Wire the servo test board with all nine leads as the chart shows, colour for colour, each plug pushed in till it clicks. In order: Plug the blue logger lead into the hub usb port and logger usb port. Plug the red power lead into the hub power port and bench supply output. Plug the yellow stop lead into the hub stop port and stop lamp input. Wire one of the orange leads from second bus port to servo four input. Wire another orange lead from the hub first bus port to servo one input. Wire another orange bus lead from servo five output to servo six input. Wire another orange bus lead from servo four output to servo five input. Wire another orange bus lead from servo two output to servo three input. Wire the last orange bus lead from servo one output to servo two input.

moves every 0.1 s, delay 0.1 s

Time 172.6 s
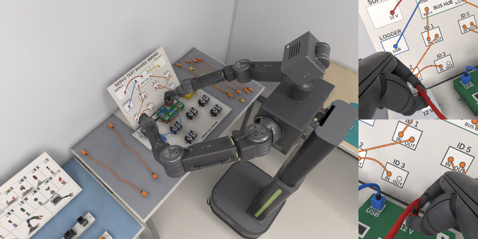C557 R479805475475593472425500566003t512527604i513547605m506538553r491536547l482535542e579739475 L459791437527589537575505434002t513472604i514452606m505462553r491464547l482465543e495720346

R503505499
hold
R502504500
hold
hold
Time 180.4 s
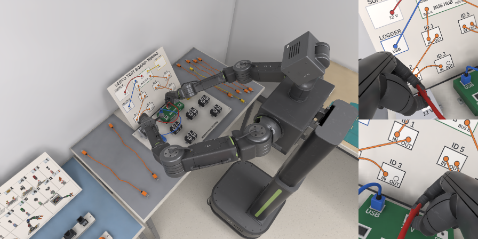C557 R480805474472594479431496572001t513528604i513547606m506538553r492534548l482534544e580740476 L459791438527589537575505434002t513472604i514452606m505462553r491464547l482465543e495720346

hold
R503500501
R503501500
R502503500
R502506500r500501499l500501500
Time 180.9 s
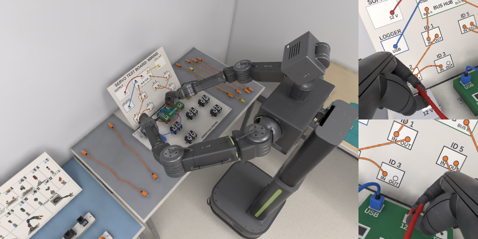C557 R480805474472594479431495572002t513528604i513547606m506538553r492535548l482534543e580740476 L459791438527589537575505434002t513472604i514452606m505462553r491464547l482465543e495720346

R502508500
R503510500
R502511500
R502512500
hold
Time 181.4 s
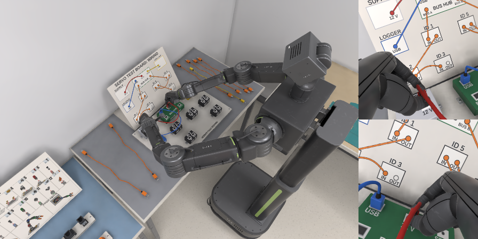C557 R480806474472594479430495572002t514528604i513547606m506538553r492536547l482535543e579740474 L460791437527589537575505434002t513472604i514452606m505462553r491464547l482465543e495720346

R502507499500500500500
hold
hold
hold
hold
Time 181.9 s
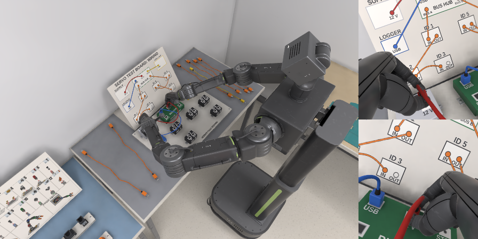C557 R480808475472594479431495572001t514529604i513547606m506538553r492536547l482535543e579741473 L459791438527589537575505434002t513472604i514452606m505462553r491464547l482465543e495720346

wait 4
R503503500
hold
R503505500
R503506499
R503507499
R503508499
hold
hold
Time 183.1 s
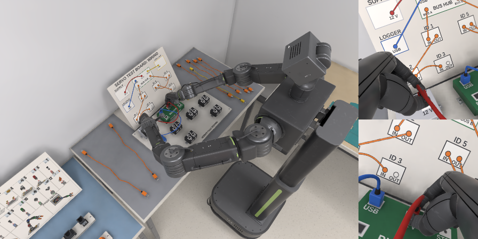C557 R480808475471594479430495572001t514529604i513547606m506538553r492536547l482535543e579741473 L459791437527589537575505434002t513472604i514452606m505462553r491464547l482465543e495720346

hold
R503506499t502525489i506473486
R503504499t500509498i502490497
R503502500t500499500i500501500
R503500500t500499500
Rt500498499i500501499
